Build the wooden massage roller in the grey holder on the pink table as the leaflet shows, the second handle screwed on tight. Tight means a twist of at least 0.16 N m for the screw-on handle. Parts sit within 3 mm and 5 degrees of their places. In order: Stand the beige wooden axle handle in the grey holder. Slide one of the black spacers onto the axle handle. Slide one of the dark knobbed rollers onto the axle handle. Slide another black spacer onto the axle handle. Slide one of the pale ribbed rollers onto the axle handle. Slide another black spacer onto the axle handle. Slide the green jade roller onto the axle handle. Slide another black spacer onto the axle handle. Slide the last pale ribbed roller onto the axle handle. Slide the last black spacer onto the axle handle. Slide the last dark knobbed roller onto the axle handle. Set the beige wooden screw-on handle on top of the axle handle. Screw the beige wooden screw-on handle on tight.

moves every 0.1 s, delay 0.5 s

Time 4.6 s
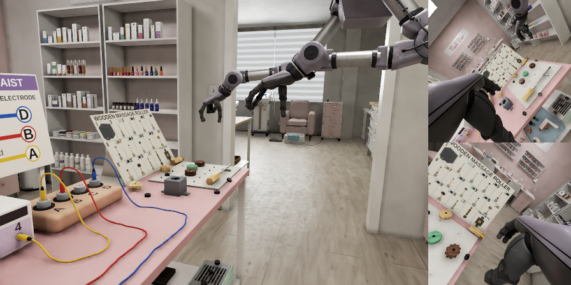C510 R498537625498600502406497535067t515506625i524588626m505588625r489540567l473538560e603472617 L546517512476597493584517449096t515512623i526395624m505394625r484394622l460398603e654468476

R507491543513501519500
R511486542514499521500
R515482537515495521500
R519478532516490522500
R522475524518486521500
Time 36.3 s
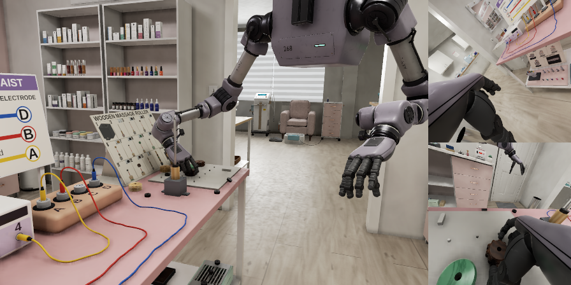C510 R477588565529594519554500416033t516514611i524579612m505543574r489540566l473537559e514512607 L590558427494597476585517549096t515512623i526395624m505394625r484394622l460398603e673509504

R500499500t501508499i500493498l500500497
R500493500m500500497r500500497
R500486500t501507498i500493498m500500497r500500497l500500498
R499477498500502500500m500500497l500500498
R499469495501504500500t501509498i500491498m500500497r500500497l500500498
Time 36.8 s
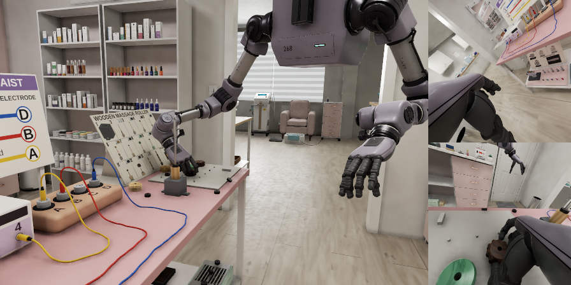C510 R477588565529594519554500416028t515516609i524576610m505543572r489540565l473537558e514513606 L590558427494597476585517549096t515512623i526395624m505394625r484394622l460398603e673509504

R498462488502507500500m500500497l500501498
R498457482503510500500m500500497r500501497l500501498
R498455478502511501500
R498456476502511501500m500501498r500501498l500501498
R498456474502511500500
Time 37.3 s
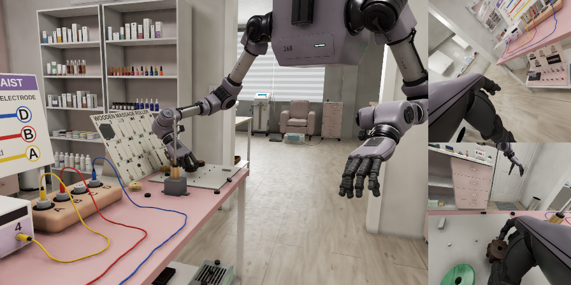C510 R477580564529594519552501415027t515517609i524575609m505543568r489540561l473537555e513508614 L590558427494597476585517549096t515512623i526395624m505394625r484394622l460398603e673509504

R498456472501511500500
R498456473500512501500m500501499r500501499l500501499
R497457473500512501500
R497458473500512500500
R497458471500513500500
